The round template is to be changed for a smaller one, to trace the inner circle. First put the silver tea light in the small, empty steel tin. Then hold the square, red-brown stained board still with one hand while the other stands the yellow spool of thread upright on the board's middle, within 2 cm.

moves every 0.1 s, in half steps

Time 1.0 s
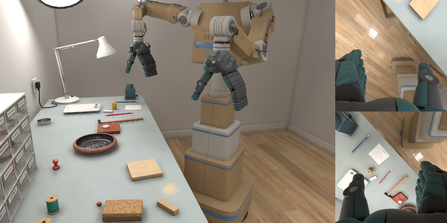C518 R456568661501600500585499447156t500404681i543593684m514593684r486593684l457593684e456468738 L548568497500600501416499554156t500597680i543407683m514407683r486407683l457407683e600529556

R503492508 L504496501
R504494507
R513494504497500497500
R525496497493500490500 L503498503
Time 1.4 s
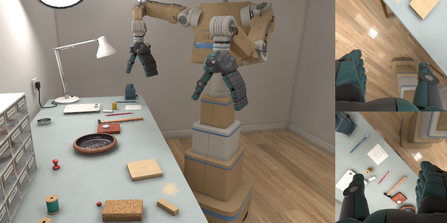C518 R457568661503600499585497447156t500404681i543593684m514593684r486593684l457593684e456468738 L548568497500600501416500554156t500597680i543407683m514407683r486407683l457407683e600529556

R538498489490500485500
R552498480485500478500
R563496475482502472500
R574490466478502468500
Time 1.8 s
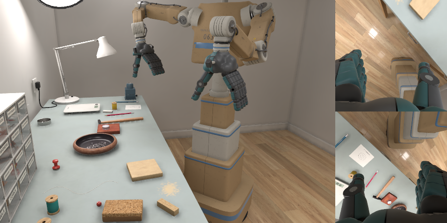C518 R469569654521597487582476448156t500404681i543593684m514593684r486593684l457593684e456471739 L548568497500600501416500554156t500597680i543407683m514407683r486407683l457407683e600529557

R580482457472504465500
R581472447468508461500
R576462437464514460500
R568450432461518457500
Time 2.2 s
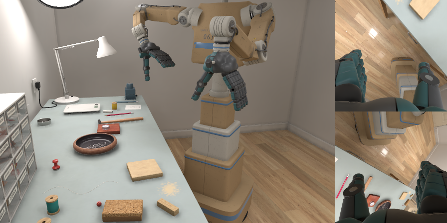C518 R486563641545581463566442452156t500404681i543593684m514593684r486593684l457593684e457476742 L548568497500600501416499554156t500597680i543407683m514407683r486407683l457407683e600529557

R554440429459522458500
R535432426458528460500
R515428426460536461500
R491428431461542463500
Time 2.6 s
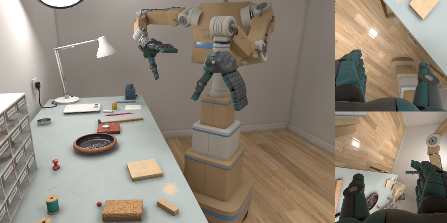C518 R492548623552551431534414462156t500404681i543593684m514593684r486593684l457593684e459484746 L548568497500600501416500554156t500597680i543407683m514407683r486407683l457407683e600529557

R469434440465546464500
R448446450471550467500
R434460462478552471500
R425476478485554472500
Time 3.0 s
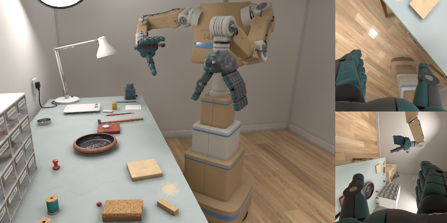C518 R479538611530526408499404472156t500404681i543593684m514593684r486593684l457593684e462494750 L548568497500600501416499554156t500597680i543407683m514407683r486407683l457407683e600529557

R421496490492554473500
R421514505501550476500
R427526516505546477500
R438538524511542477500
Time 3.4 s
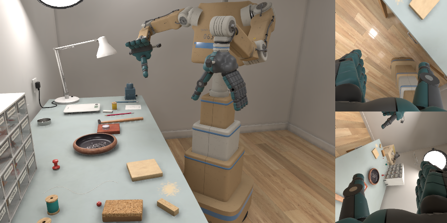C518 R461544611500525403472407476156t500404681i543593684m514593684r486593684l457593684e467502754 L548568497500600501416499554156t500597680i543407683m514407683r486407683l457407683e600528557

R450548529514538477500e519528512
R463550533515532478500e520530511
R474550536518526481500e519522509
R485546536517520483500e513514507
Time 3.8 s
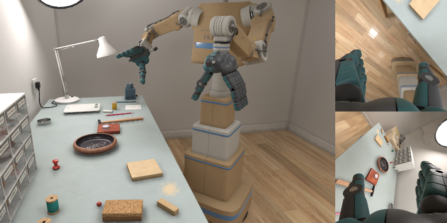C518 R453556617484537409452416474156t500404681i543593684m514593684r486593684l457593684e472509757 L548568497500600501416500554156t500597680i543407683m514407683r486407683l457407683e600529556

R494538533515516484500
R498530526514512488500
R500520520510508493500
R503510514506504494500
